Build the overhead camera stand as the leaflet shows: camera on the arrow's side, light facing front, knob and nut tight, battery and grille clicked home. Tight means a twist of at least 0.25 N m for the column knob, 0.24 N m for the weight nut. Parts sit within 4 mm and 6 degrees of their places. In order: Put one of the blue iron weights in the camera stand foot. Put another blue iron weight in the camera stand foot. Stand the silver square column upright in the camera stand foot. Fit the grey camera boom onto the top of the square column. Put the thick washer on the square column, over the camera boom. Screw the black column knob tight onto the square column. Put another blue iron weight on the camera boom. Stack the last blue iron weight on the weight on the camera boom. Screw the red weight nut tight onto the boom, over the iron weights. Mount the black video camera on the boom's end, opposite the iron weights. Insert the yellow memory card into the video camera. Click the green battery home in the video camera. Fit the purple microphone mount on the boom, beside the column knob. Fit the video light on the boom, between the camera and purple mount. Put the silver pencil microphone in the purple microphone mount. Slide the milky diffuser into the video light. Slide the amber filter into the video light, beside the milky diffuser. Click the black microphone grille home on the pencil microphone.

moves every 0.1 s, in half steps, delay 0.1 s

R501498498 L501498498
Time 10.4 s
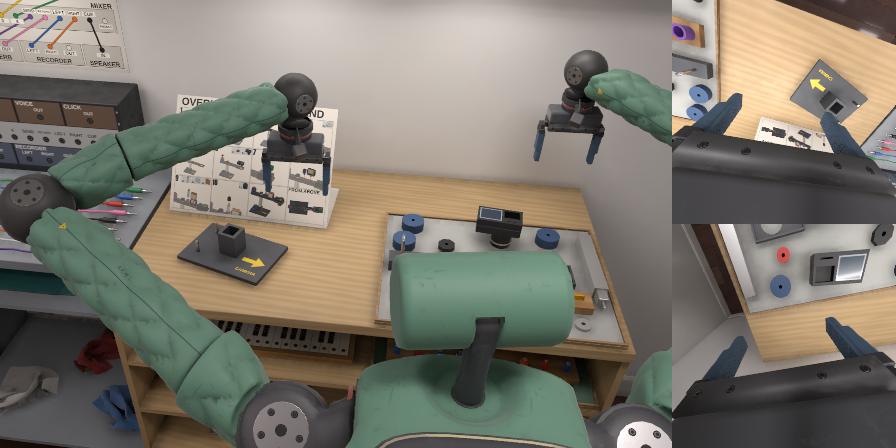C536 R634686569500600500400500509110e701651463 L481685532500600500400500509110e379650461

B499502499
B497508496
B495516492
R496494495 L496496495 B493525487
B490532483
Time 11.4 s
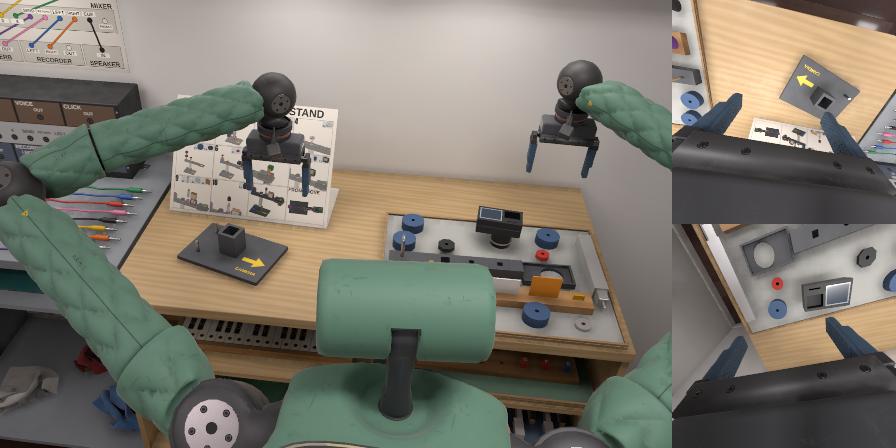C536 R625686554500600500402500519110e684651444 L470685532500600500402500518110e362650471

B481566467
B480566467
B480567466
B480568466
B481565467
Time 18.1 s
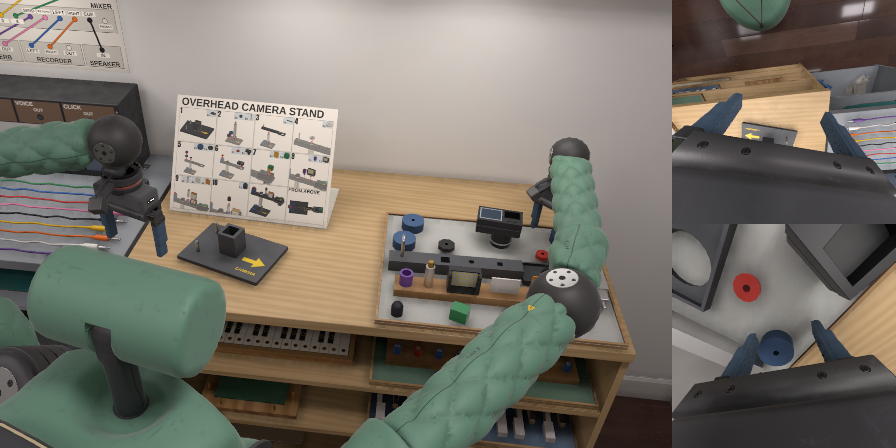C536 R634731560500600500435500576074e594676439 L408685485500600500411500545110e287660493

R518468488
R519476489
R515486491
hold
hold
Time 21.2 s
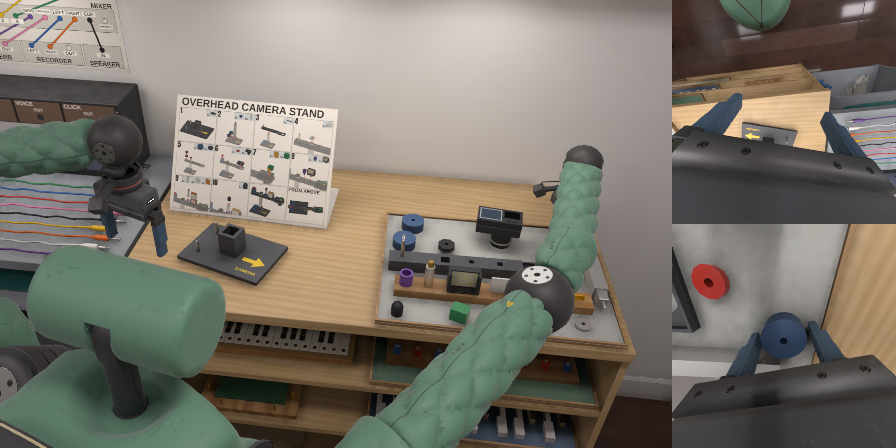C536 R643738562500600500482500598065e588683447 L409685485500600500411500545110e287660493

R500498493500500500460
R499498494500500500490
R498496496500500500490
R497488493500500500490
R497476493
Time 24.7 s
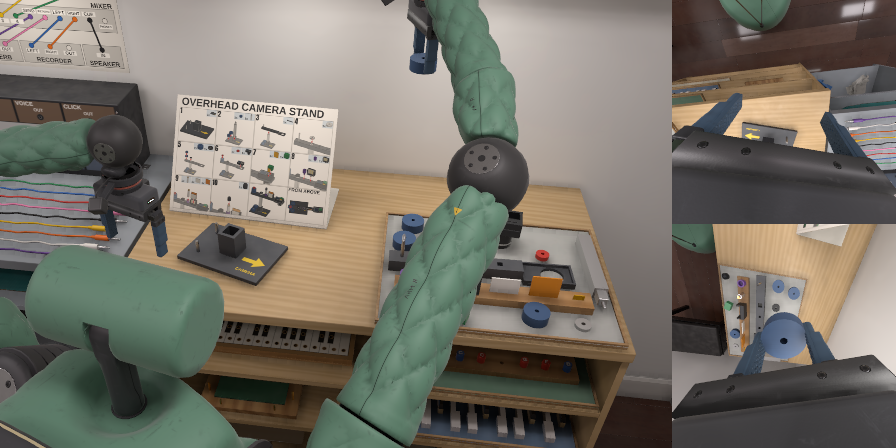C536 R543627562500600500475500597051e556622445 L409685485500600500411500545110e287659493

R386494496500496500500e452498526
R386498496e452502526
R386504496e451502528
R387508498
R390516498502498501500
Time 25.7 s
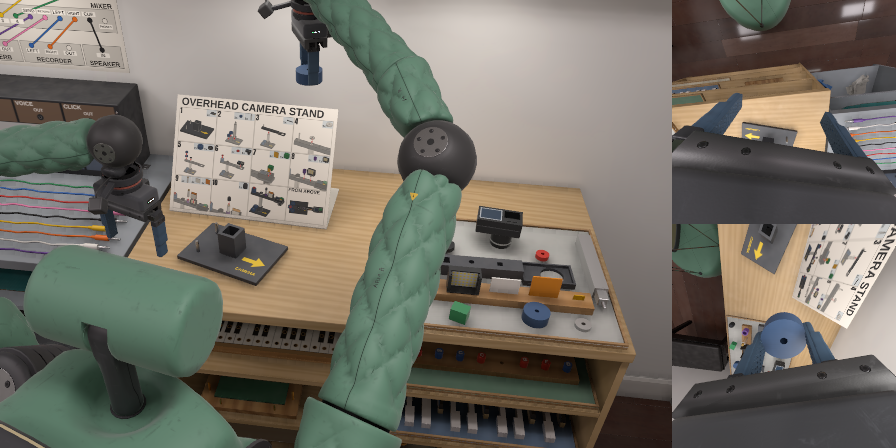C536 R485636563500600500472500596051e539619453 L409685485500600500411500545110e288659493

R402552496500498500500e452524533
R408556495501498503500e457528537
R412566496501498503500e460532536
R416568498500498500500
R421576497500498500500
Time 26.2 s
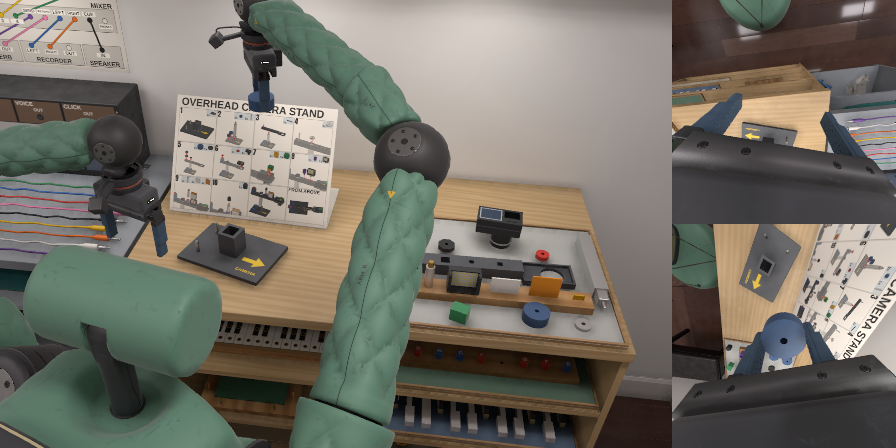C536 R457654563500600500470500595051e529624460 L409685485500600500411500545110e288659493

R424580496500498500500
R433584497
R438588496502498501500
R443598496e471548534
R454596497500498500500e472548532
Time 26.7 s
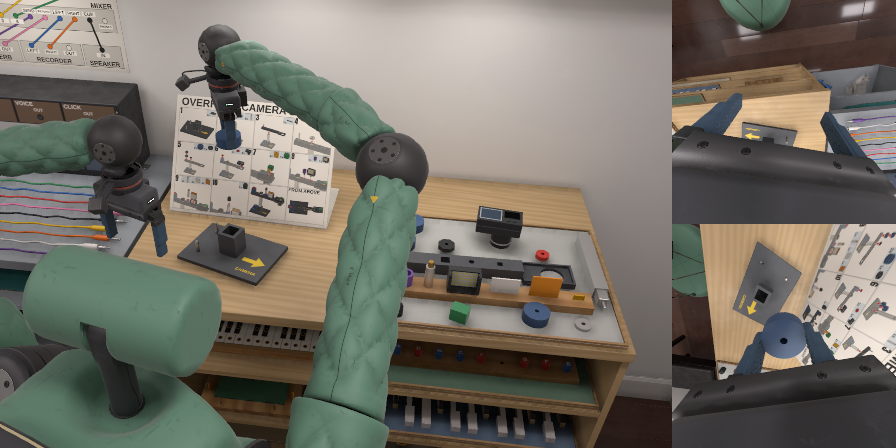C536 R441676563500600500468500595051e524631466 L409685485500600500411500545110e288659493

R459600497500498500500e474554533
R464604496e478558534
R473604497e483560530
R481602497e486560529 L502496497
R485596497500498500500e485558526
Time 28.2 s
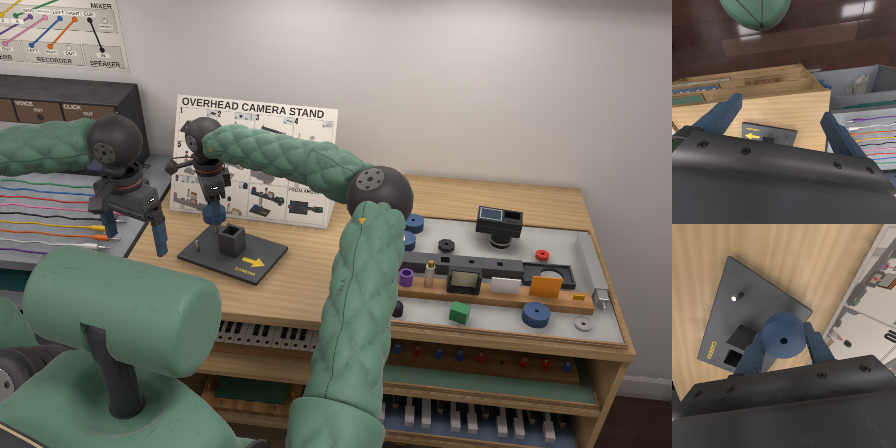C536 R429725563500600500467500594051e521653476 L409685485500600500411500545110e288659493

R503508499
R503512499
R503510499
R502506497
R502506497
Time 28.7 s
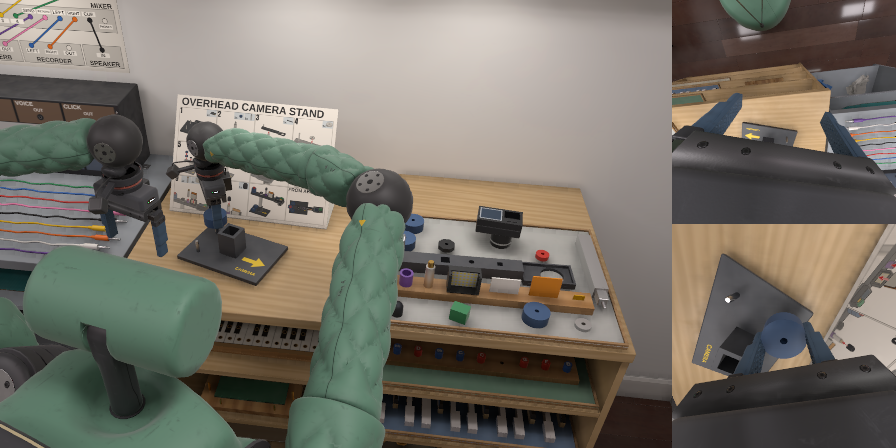C536 R429729563500600500467500594051e521655477 L409685485500600500411500545110e288659493

R502504497
R501504498
R501502498
hold
hold
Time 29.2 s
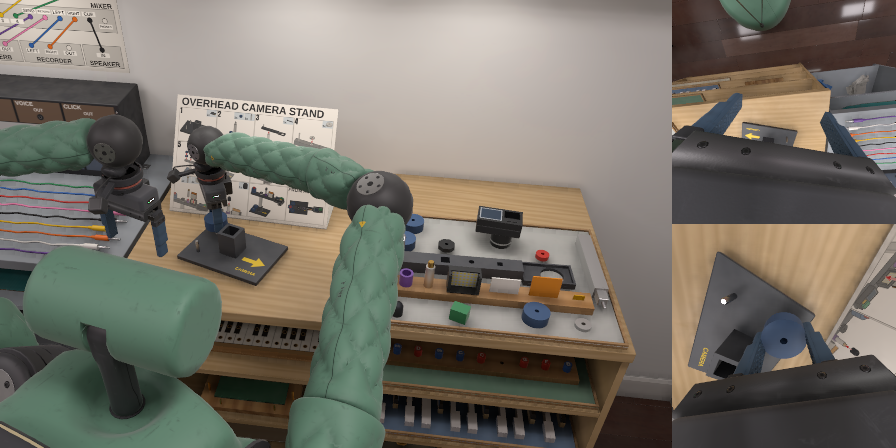C536 R430731563500600500467500594051e521656477 L409685485500600500411500545110e288659493

hold
hold
hold
R499492497
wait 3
R501504498
R501514498
R501520498
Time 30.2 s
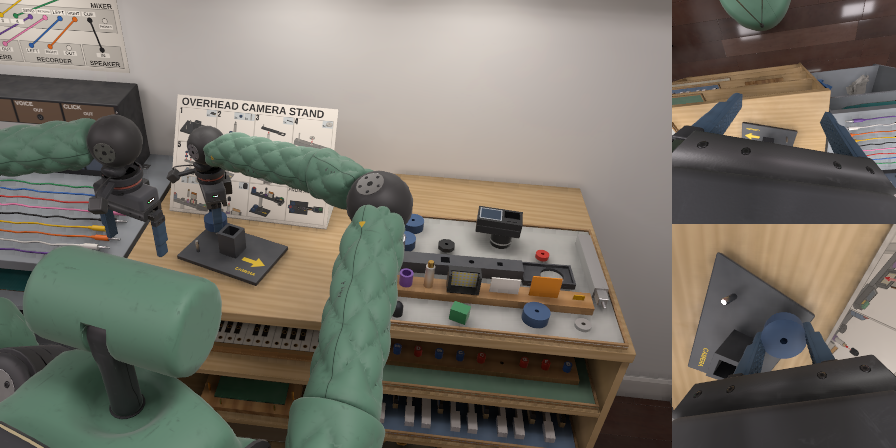C536 R429731564500600500467500594051e521656477 L409685485500600500411500545110e288659493

R501518498
R501514498
R501506498
R501500498
hold
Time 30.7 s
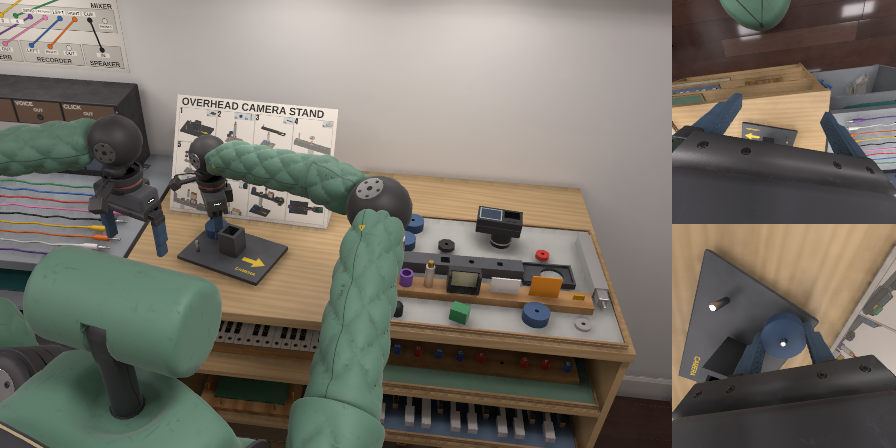C536 R429737564500600500467500594051e521659478 L409685485500600500411500545110e288659493

hold
hold
R501496498500500500515
hold
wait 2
R500488496
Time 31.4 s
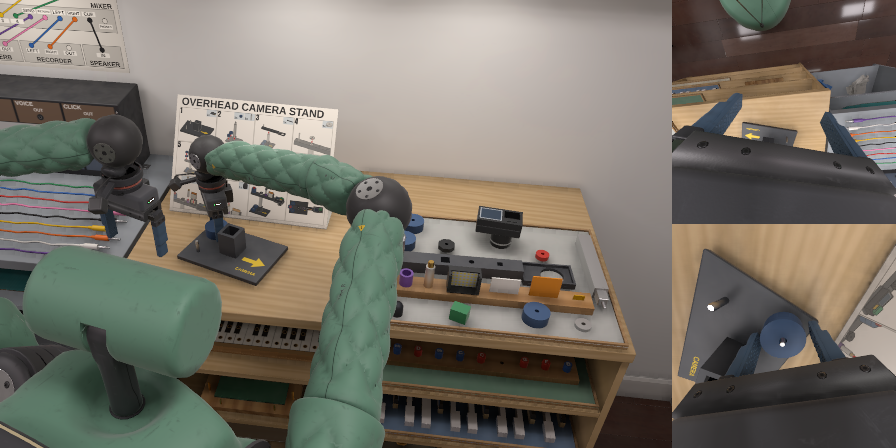C536 R429737564500600500467500594066e521659478 L409685485500600500411500545110e288659493

R500468496
R502442497502504501500
R505418496502510501500e488466492
R512402493500514500500
R518394490500518500500
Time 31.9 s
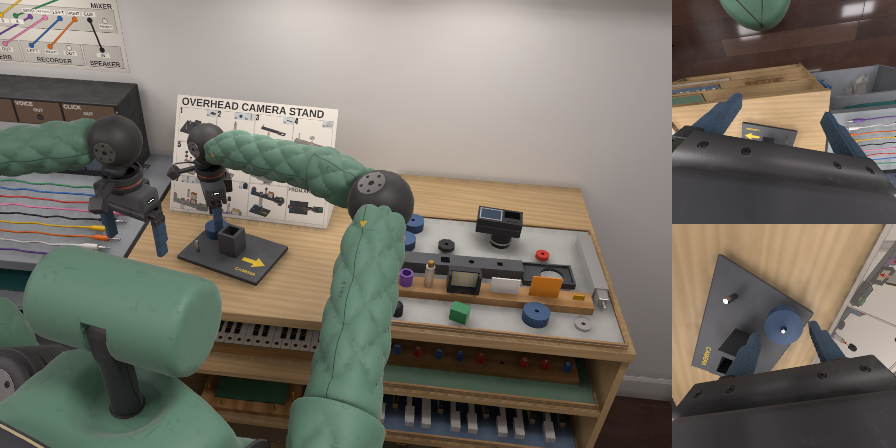C536 R430724564500600500471500596066e522651475 L409685485500600500411500545110e288659493

R529388485500520500500
R538388482500522500500
R549392479500522500500
R556400476500524500500e523454472
R565404473500524500500e531452467
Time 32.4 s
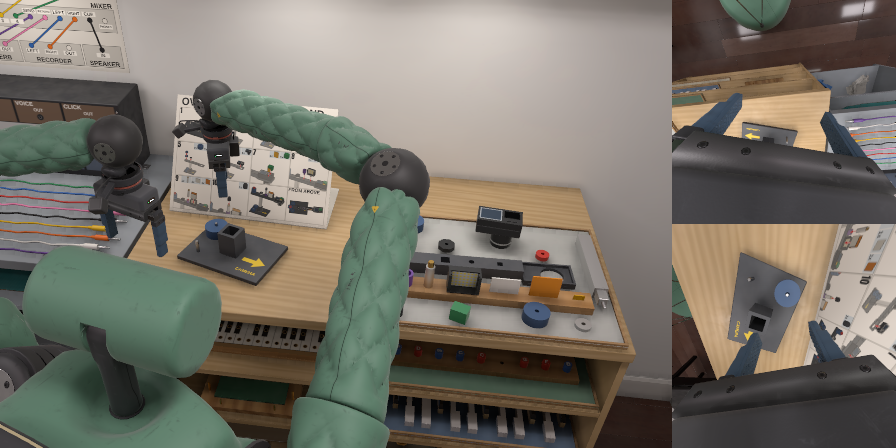C536 R439697560500600500489499599066e529636467 L409685485500600500411500545110e288659493

R570408469500524500500
R576418468500524500500
R584420466498526499500
R585428464498526499500
R589432462500526500500e548470455
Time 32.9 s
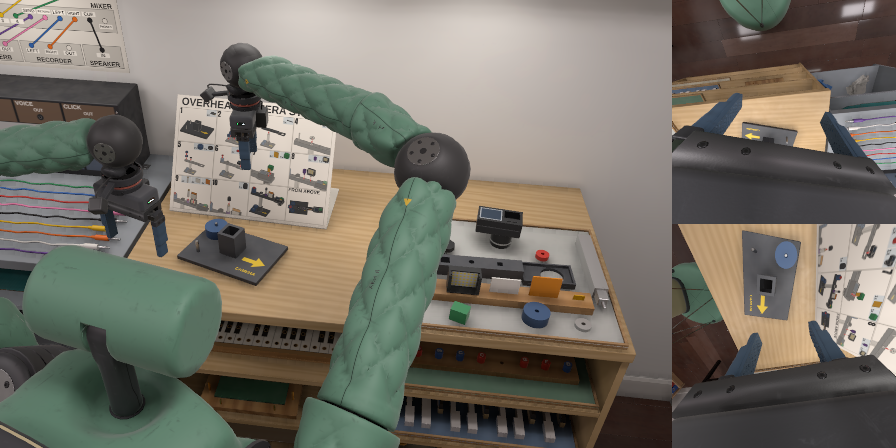C536 R456677553500600501509499600066e540626457 L409685484500600500411500545110e288659493

R593436460500528500500e552472453
R595444459500526500500e551478454
R597450460499526502500e551484454
R601454458500528500500
R601458458498528499500
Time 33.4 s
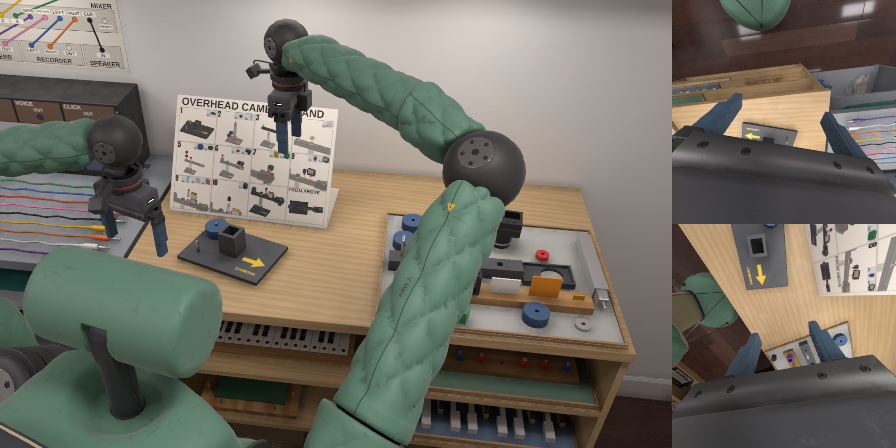C536 R480662544500600500533500594066e556617442 L409685484500600500411500545110e288659493

R602462456498528499500
R604468457500528500500e552494448
R606474457500528500500e552494445
R608478455500528500500e551500447
R605482456500528500500e550506449
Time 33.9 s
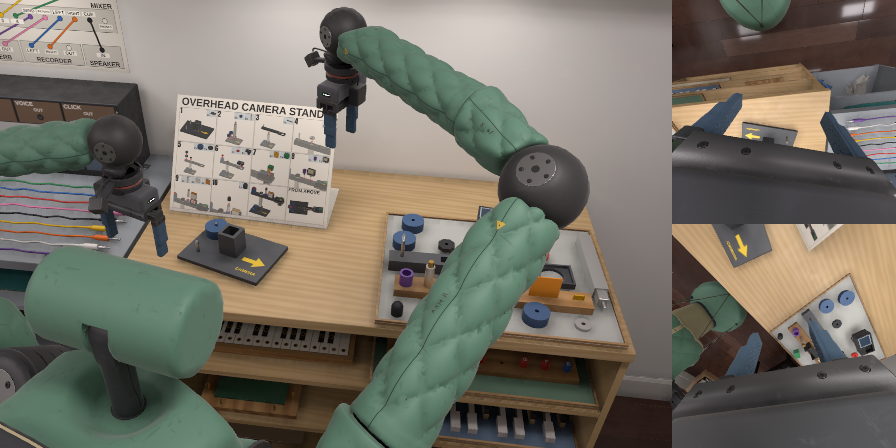C536 R507654533500600500556500583066e572614425 L409685485500600500411500545110e288659493

R608488455500528500500e548508448
R610492455500528500500e548510448
R610498455498528499500e548514448
R608502455498528499500e544516450
R605508456500528500500e544520450
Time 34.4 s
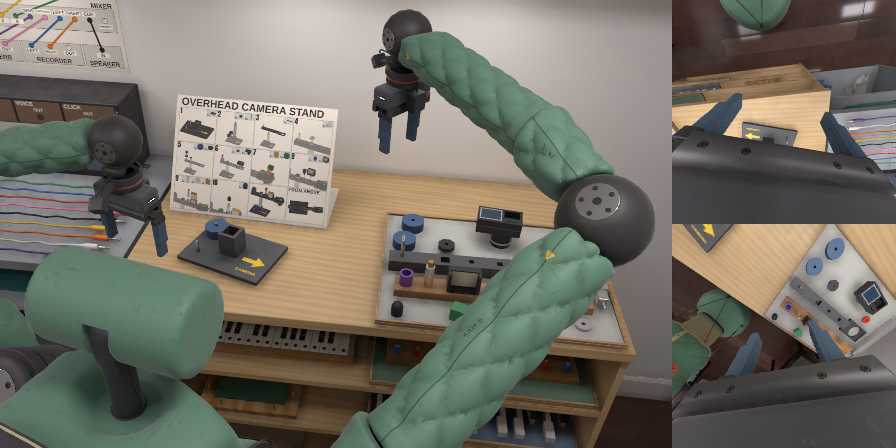C536 R537652522500600500576500565066e588615404 L409685484500600500411500545110e287659493

R608514455500528500500e545524448
R605520456500526500500e542526453
R604528457500526500500e539528454
R604534457500528500500e538530456
R598540459500526500500e536532459
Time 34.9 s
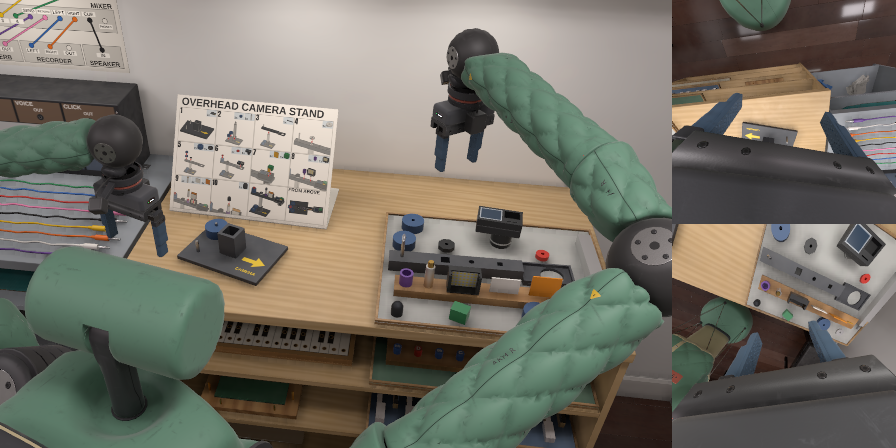C536 R562657512499600500589500546066e598620391 L409685484500600500411500545110e287660493

R595548459501526498500
R592556461500526500500
R588562464498526499500
R582572465498524499500e530538472
R576580468501524498500e527538472
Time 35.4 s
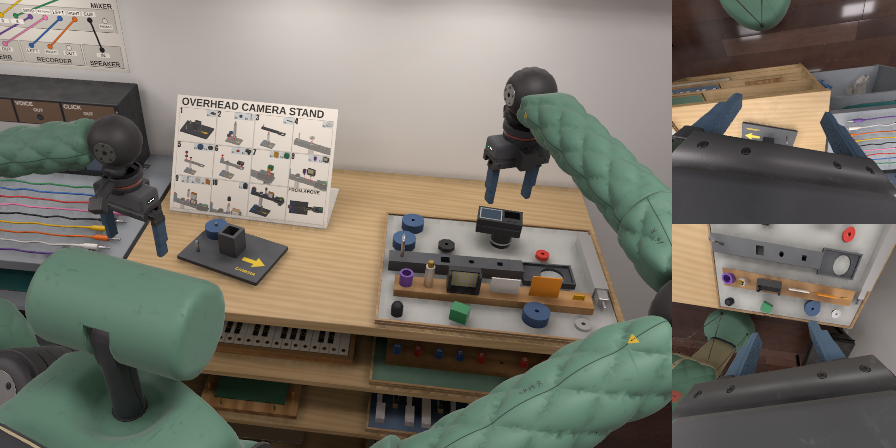C536 R586671503499600500597501524066e608630378 L409685484500600500411500545110e287660493

R572586470500524500500e528542475
R562592474500522500500e525546483
R552598479500522500500e523544486
R541604481500522500500e522546492
R533602486501520498500e518542498
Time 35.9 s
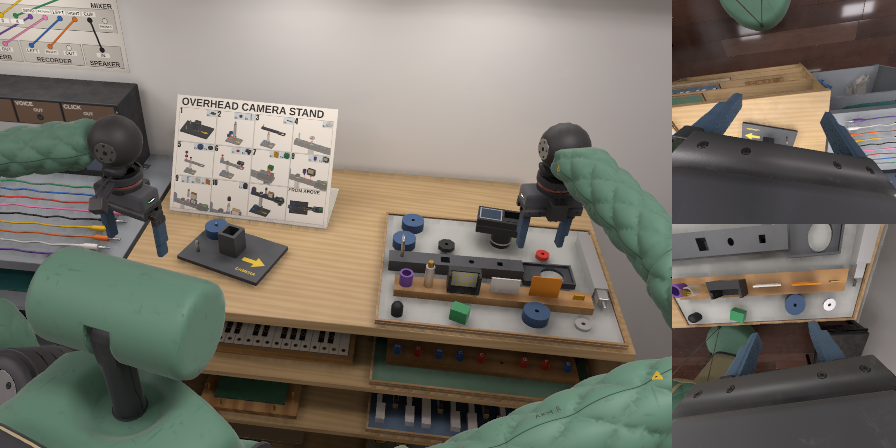C536 R604694496500600500600500503066e615640369 L409685484500600500411500545110e287660493

R525602487501514498500e518546505
R515596491500508500500e523564508
R509582494500504500500e520560510
R505570496e511540512
R501542498
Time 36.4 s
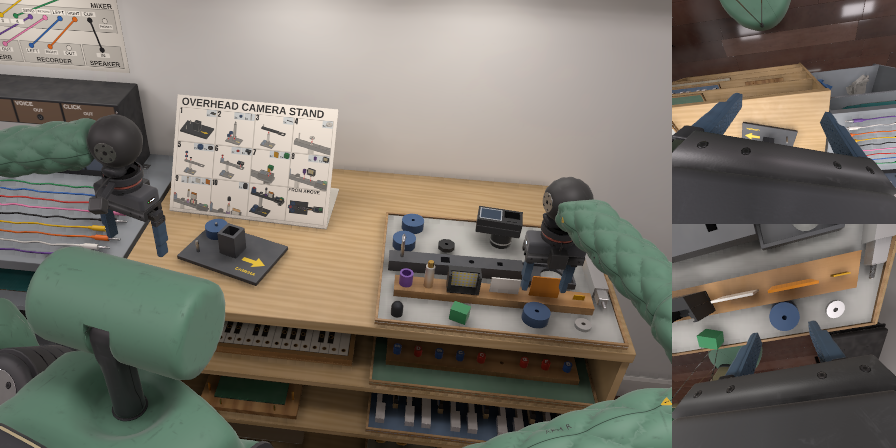C536 R610720493500600500600500492066e621653368 L409685484500600500411500545110e287660493

R499518497
hold
hold
hold
R498498499
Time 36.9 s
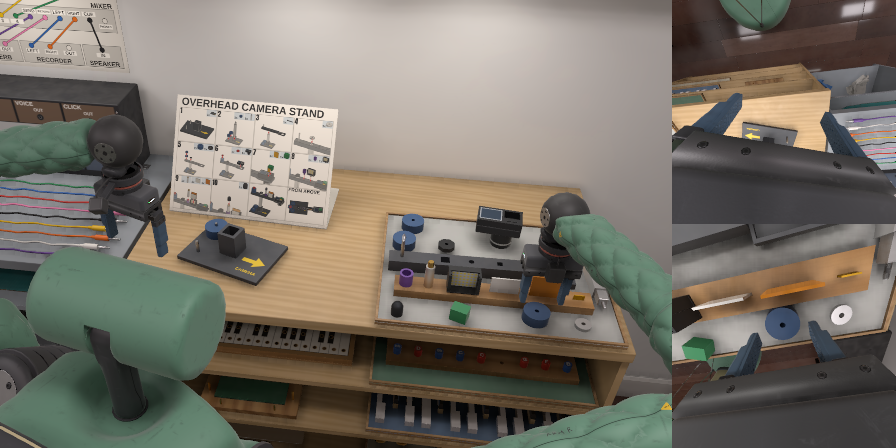C536 R610726493500600500600500491066e621655368 L409685484500600500411500545110e287660493

hold
R497498501
R497498501
hold
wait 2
R498514496500500500508
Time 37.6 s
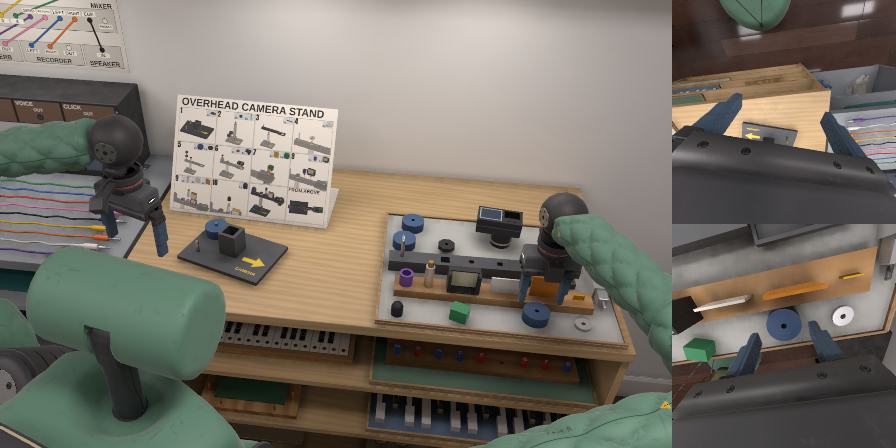C536 R610726494500600500600500492066e621655368 L409685484500600500411500545110e287660493

R497532493
R499544494
R499542497
R499536497
R497524498
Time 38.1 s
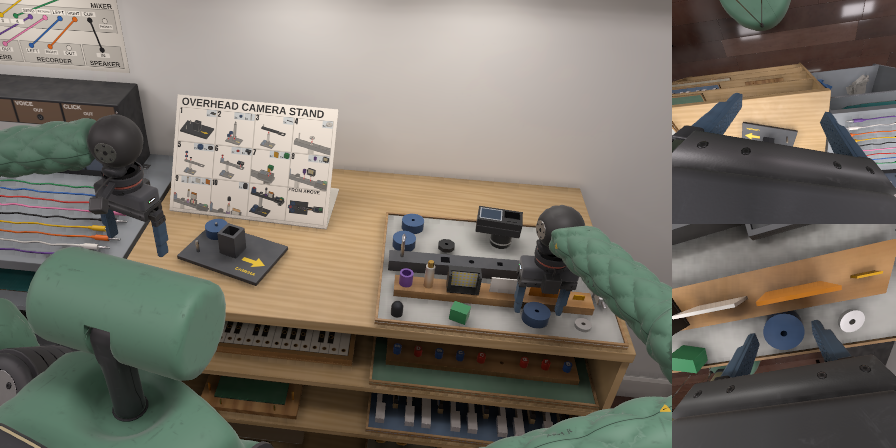C536 R609736493500600500600500492074e622660369 L409685484500600500411500545110e287660493

R497512498
hold
hold
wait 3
R501496498
hold
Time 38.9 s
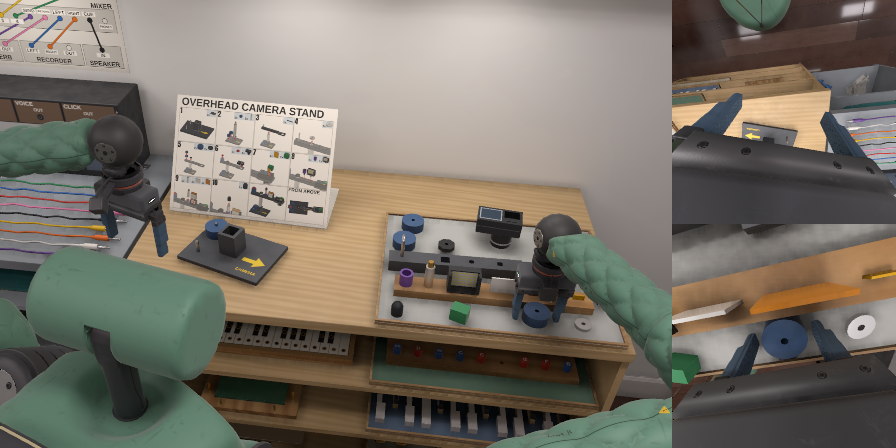C536 R609738493500600500600500492074e623660369 L409685484500600500411500545110e287660493

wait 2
R499498497500500500460
R499498497500500500460
R499496497500500500460
R498496499500500500460
R498496499500500500490
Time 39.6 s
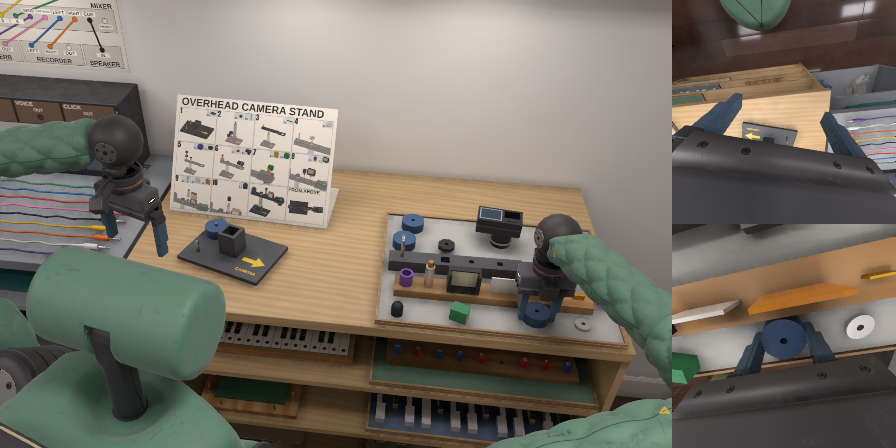C536 R609738493500600500600500492053e623660369 L409685484500600500411500545110e287660493

R498496499500500500490
R499492497502500501490
R499484497
R498466499e495486508
R496444500501500498490
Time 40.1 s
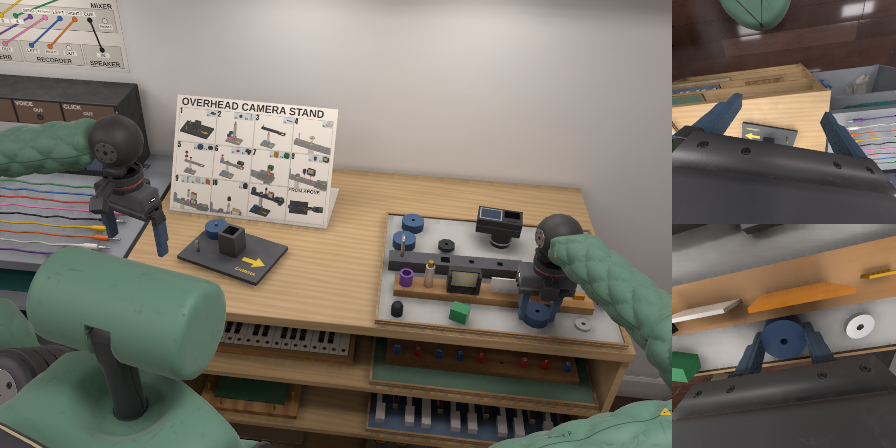C536 R610738493499600500600501491051e623660368 L409685484500600500411500545110e287660493

R487422501499498497490
R476400504500496500490
R466390509500496500500e484458521
R456388512500496500500e481452526
R446394513500494500500e479454532
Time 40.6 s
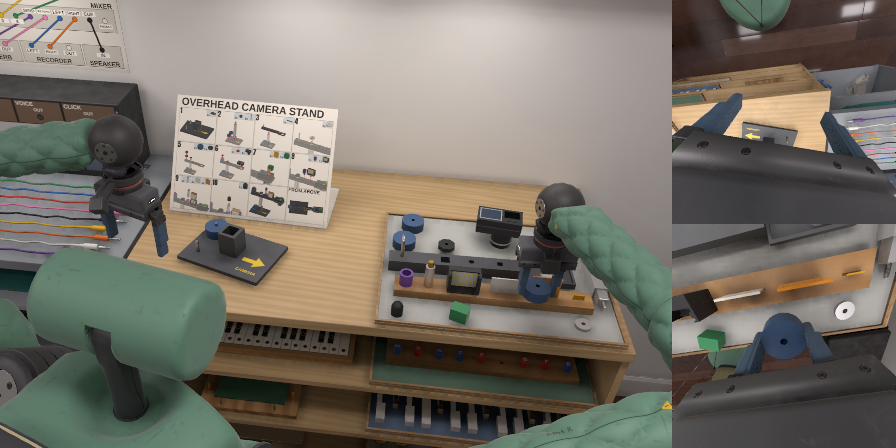C536 R605718494500600500600500493051e620653368 L409685484500600500411500545110e287660493

R438400515500494500500e477456535
R431402518500496500500e475456539
R428410520500496500500e472456544
R423412519500494500500e471456545
R419418519500494500500e469456549
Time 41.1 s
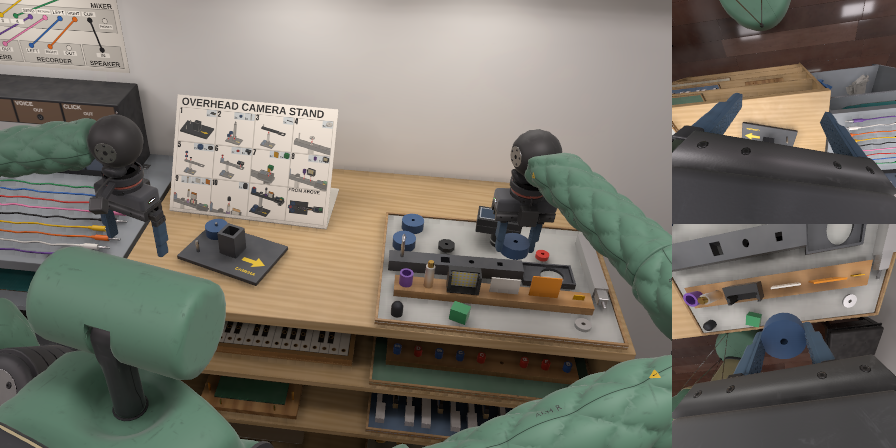C536 R589694499500600500600500498051e615640374 L409685484500600500411500545110e287660493

R415422521500496500500e467456548
R414428523500496500500e464460553
R411430524500494500500e461460556
R408432524500494500500e460460555
R407438523500494500500e457460556
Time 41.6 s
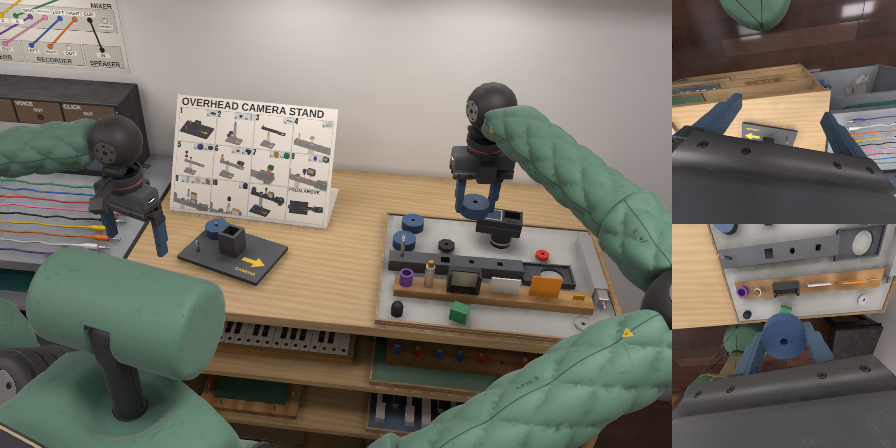C536 R567675505500600500600500503051e606629384 L409685485500600500411500545110e287660493

R404440524501494503500e453462558
R404444524502494501500e452464560
R404448524500494500500e449468560
R401452524500494500500e447470563
R398456525500494500500e443470563
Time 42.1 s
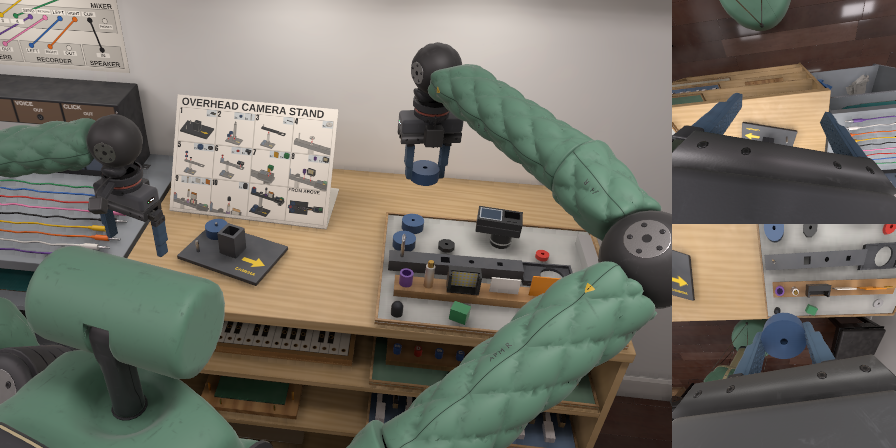C536 R542661512500600500600500508051e594618397 L409685485500600500411500545110e287660493

R397458526502494501500e440470564
R398464525502494501500e440476564
R396466525500494500500e436478566
R396472525500496500500e432480568
R392478528500496500500e429484569
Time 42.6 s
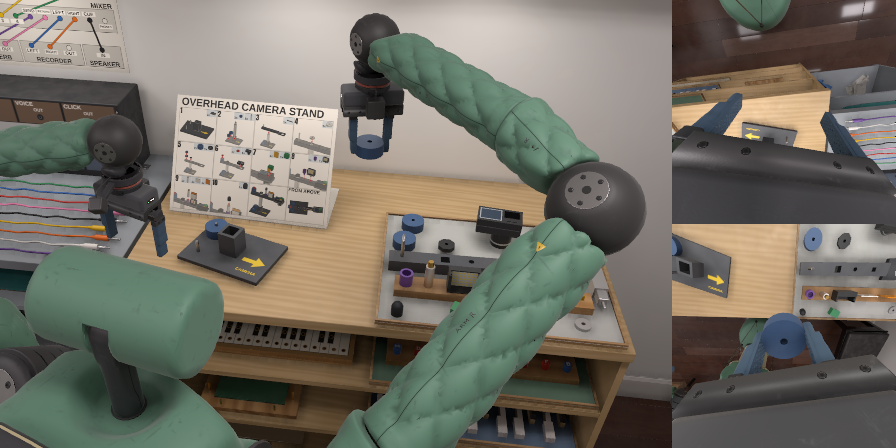C536 R515651519500600500599500513051e579610411 L409685485500600500411500545110e287659493

R392482528502494501500e429488566
R393488526502494501500e426492567
R393492526502494501500e424494565
R393498526500494500500e423498567
R390506527500494500500e419502569
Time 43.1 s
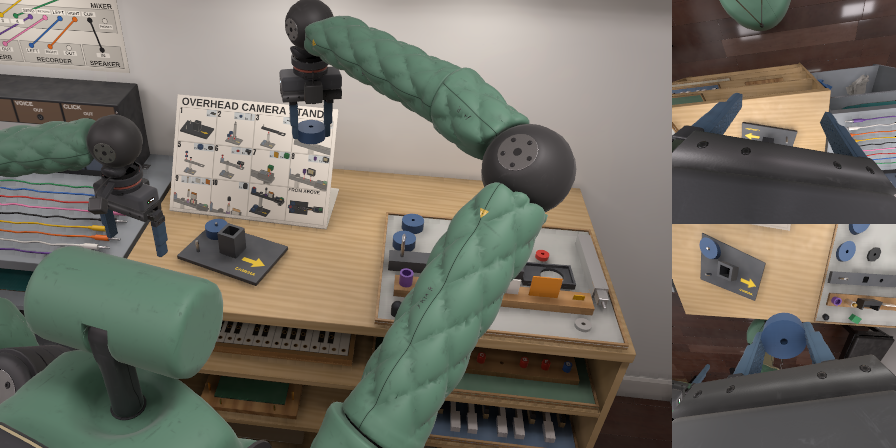C536 R487649527500600500598500518051e561605425 L409685485500600500411500545110e288659493

R394516527500494500500e421510568
R397524526502494501500e423514564
R398532525502494501500e424518565
R401540524502494501500e425524564
R409550522e429528562
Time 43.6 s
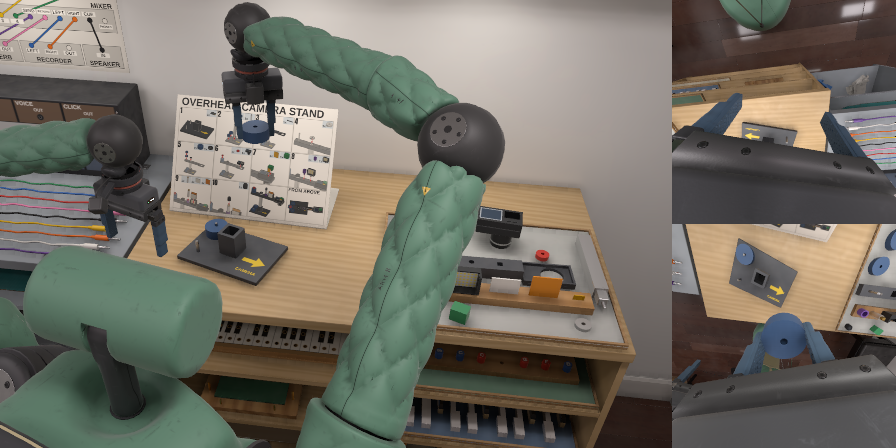C536 R456656536500600500597500524051e538606442 L409685485500600500411500545110e288659493

R415560521500496500500e432534561
R420570520500494500500e435538560
R427578517502494501500e441544557
R436584514502496501500e449546553
R443592511500496500500e454550553
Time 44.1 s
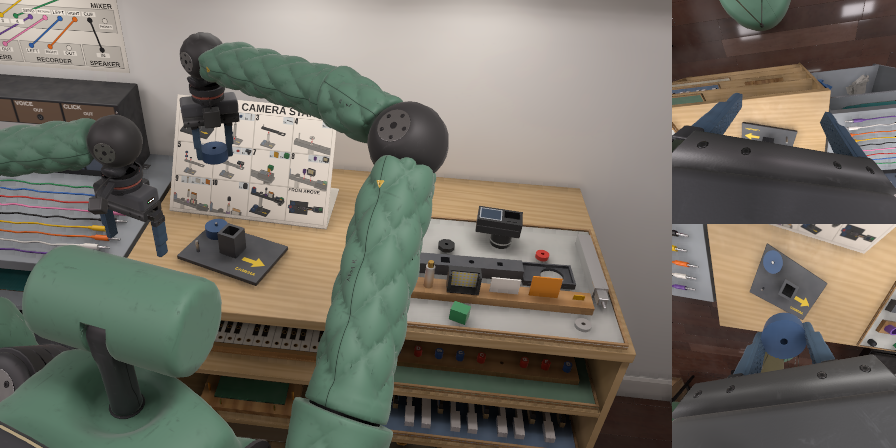C536 R434674542500600500596500528051e524614454 L409685485500600500411500545110e288659493

R455594511500496500500e461552549
R463600509502494501500e467556548
R471606505e472556544
R477606502500496500500e476558541
R484598502e480556539
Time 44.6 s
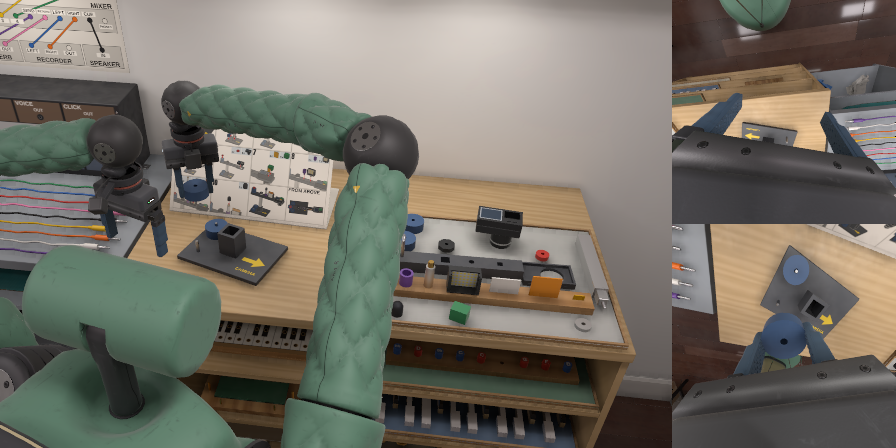C536 R424699545500600500595500532051e518623462 L409685485500600500411500545110e288658493

R490590501500498500500e484554535
R494576498e486546529
R498562496e489542524
R500542496e490534520
R501516498e491522513
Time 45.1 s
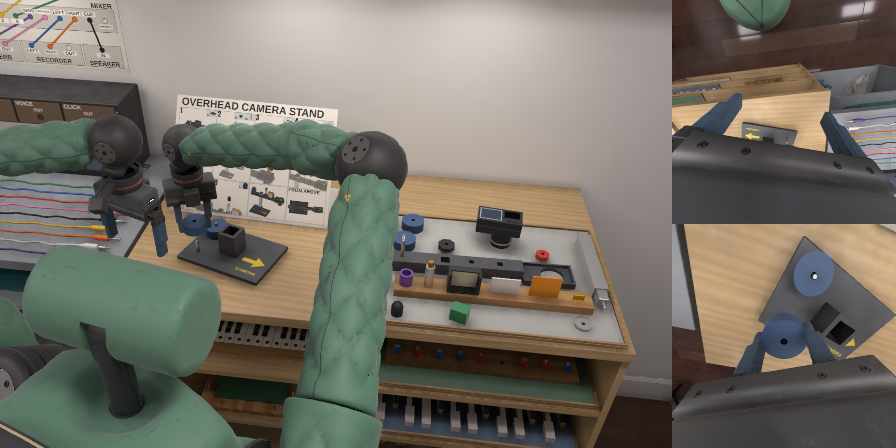C536 R421722546500600499594500533051e516633469 L409685485500600500411500545110e288658493

R501498498e492514509
Re490512508
hold
R500498496
R500506496498500499500
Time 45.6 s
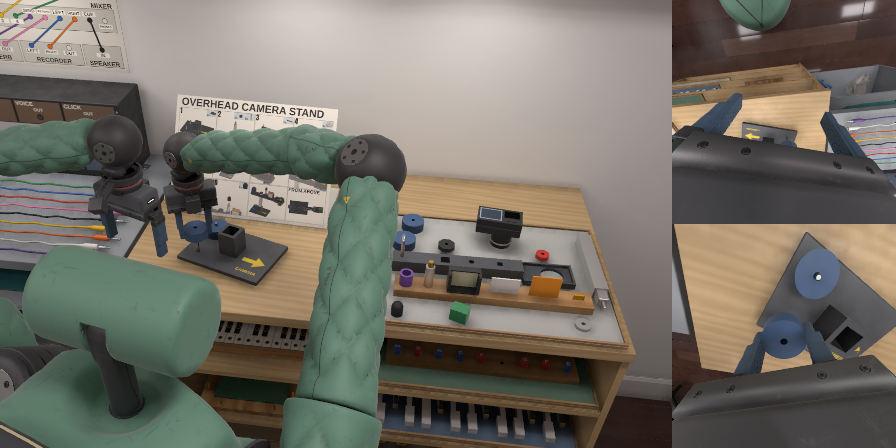C536 R421725546500600500594500533051e516634469 L409685484500600500411500545110e288658493

R500512496
R500512496
R500508496
R499504497
R499504497
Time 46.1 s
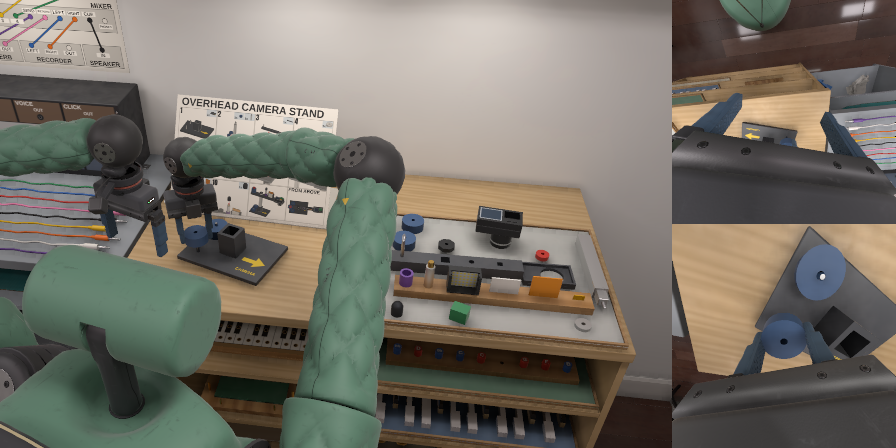C536 R421729545501600499594500533051e515635470 L409685485500600500411500545110e288658493

R501504498
R502502497
hold
hold
hold
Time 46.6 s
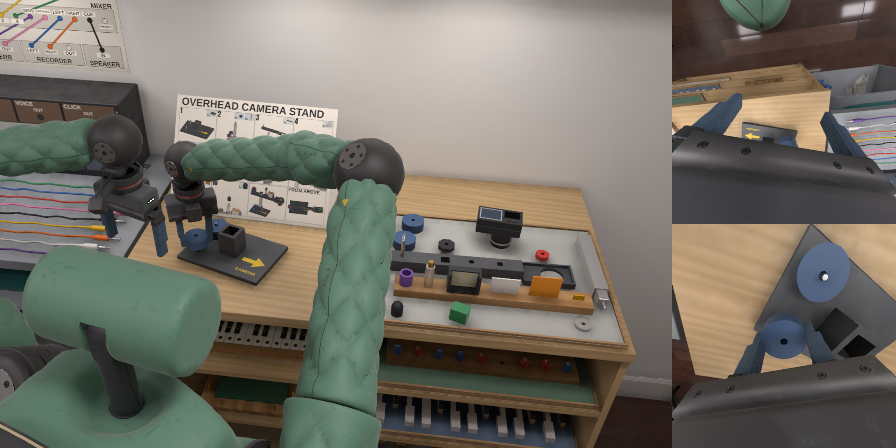C536 R421731545501600499594500533051e515636471 L409685485500600500411500545110e288658493

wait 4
R502504497
R502514497
R500520496
R499518497
R501512498
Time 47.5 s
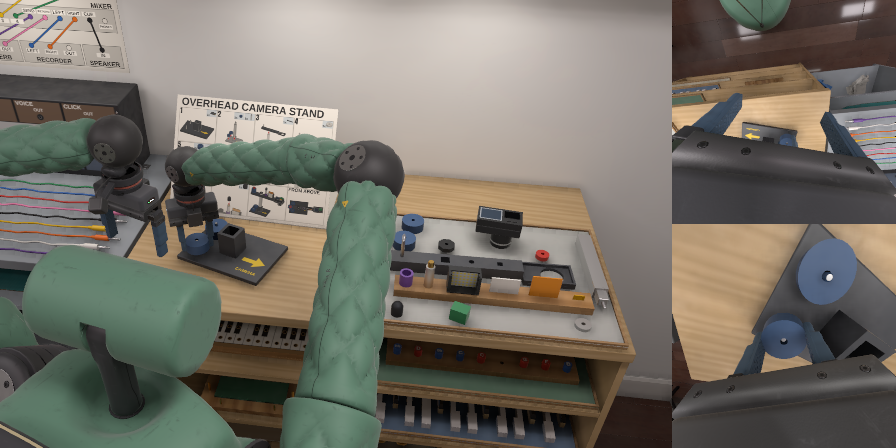C536 R421735545501600499594500533051e515638471 L409685485500600500411500545110e288658493

R501506498
R502500497
hold
hold
hold
R501498498500500500515
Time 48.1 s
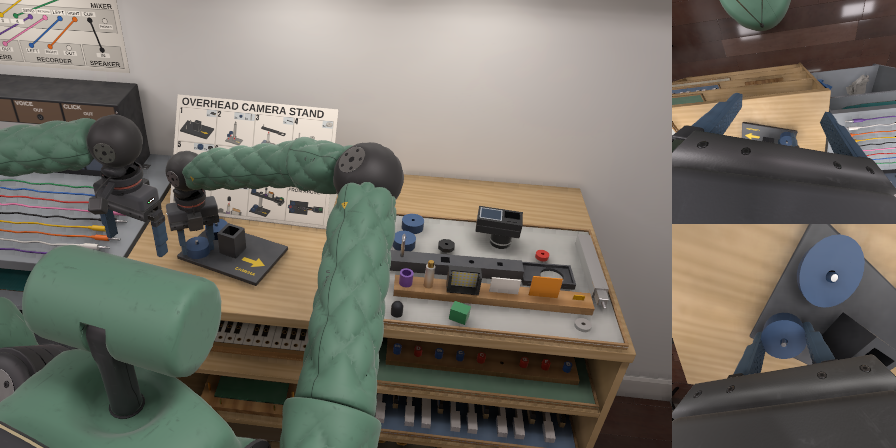C536 R421737545501600499594500533051e515639472 L409685485500600500411500545110e288658493

hold
hold
hold
R499486497
R499466497
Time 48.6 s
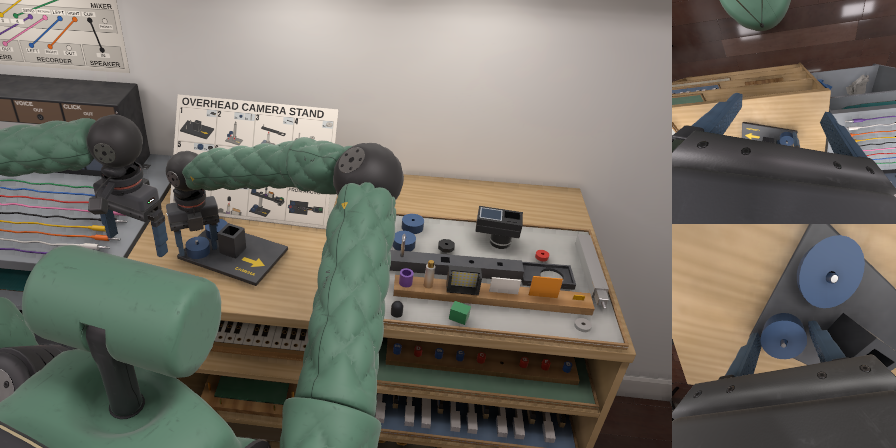C536 R421737545501600499594500533066e515639472 L409685485500600500411500545110e288658493

R504440498502500501500
R507418497503502502500
R516402498506504502500
R524392499506504502500e515458474
R539392499506504502500e525456469
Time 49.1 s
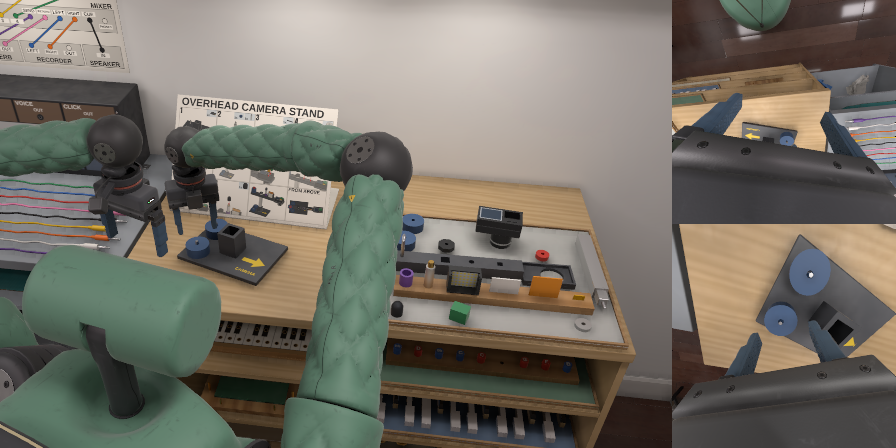C536 R423719545500600502595500531066e518632468 L409685484500600500411500545110e288658493

R553394499508504503500e536460466
R568404498508506503500e547466464
R580412497508506503500
R589422495508506503500
R596430495508506503500
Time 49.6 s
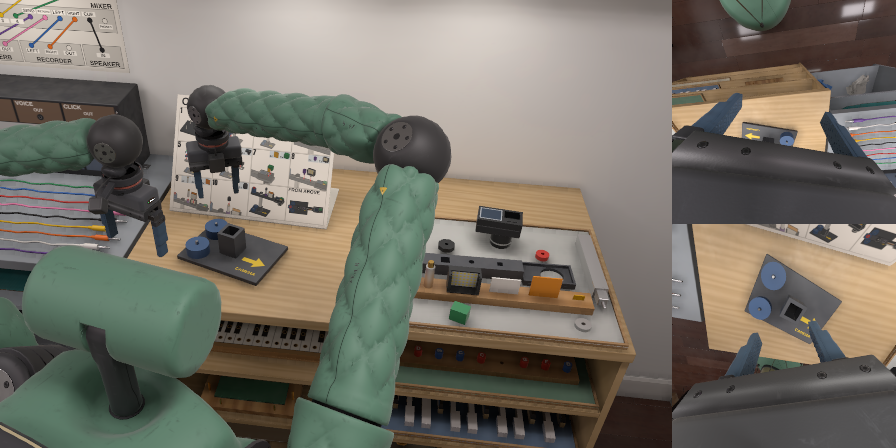C536 R439694546498600509596500527066e530619456 L409685485500600500411500545110e288658493

R599440495509506501500
R603448495509506501500
R608454496511506502500e566494457
R610460495511506502500e567498455
R613464494511506502500e567502455
